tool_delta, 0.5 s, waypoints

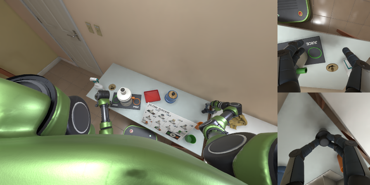R 675 886 246, 2 100 -4, 40 -5 -92, 17, tips 0 -18 145, 12 16 146, -12 16 147. L -324 839 306, 0 100 0, -93 0 37, 103, tips 0 60 146, 12 -60 147, -12 -60 147. Base. Camera 964, 0 90 44, 100 0 0

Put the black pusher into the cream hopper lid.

R500500484500500500485t500513495i500492497m500492497 L500500500500500500501t500500500i500500500m500499500 B500500500
